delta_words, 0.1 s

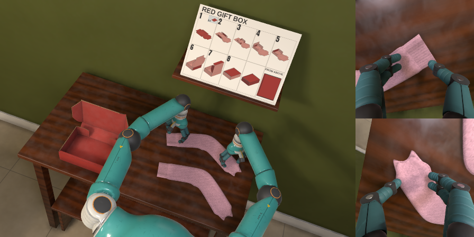R 437 1422 1022, 0 100 -1, -97 0 -23, 55, tips 0 -37 146, 12 35 146, -12 35 147. L 174 1417 1150, -1 100 1, -81 -1 58, 55, tips 0 37 145, 12 -35 147, -12 -36 146. Base. Camera 1455, 10 74 66, 99 -13 0

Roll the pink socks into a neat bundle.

R left 1 down 1 cw 7 open 1t500500500i500500500m500500500 L down 1 ccw 4 open 1t500500500i500500500m500500500 B500500500
